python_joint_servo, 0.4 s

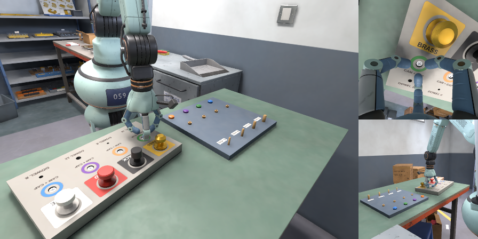R joints 10 34 111 3 27 67, 440 -81 42, 1 0 -100, 18 -98 0, 29, tips 0 -24 134, 19 11 133, -19 11 133. Torso joints 282. Base. Camera 922 -316 383, -70 53 -47, 59 81 4
arm.servo_j([0.173, 0.596, 1.944, 0.050, 0.463, 1.170])
arm.gripper.move(0.029)
arm.move_thumb(0.000, -0.024, 0.134)
arm.move_index(0.019, 0.011, 0.133)
arm.move_middle(-0.019, 0.011, 0.133)
torso.move(0.282)
base.move(0.000, 0.000, 0.000)

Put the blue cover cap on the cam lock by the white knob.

arm.servo_j([0.031, 0.476, 2.041, 0.006, 0.486, 1.349])
arm.gripper.move(0.044)
arm.move_thumb(0.000, -0.030, 0.133)
arm.move_index(0.026, 0.015, 0.133)
arm.move_middle(-0.025, 0.015, 0.133)
